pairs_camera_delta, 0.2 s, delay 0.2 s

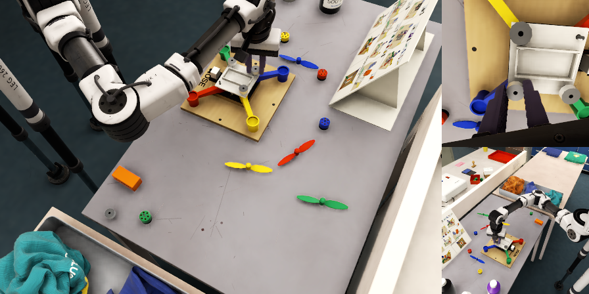R 87 -200 1033, 7 48 87, -98 -13 15, 21. Base. Camera 896, -7 -49 -87

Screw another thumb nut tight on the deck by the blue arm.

rotation rx=+1.2 ry=+8.7 rz=+15.8 grip=+15 | base forward=+0 left=+0 turn_left=+0.0
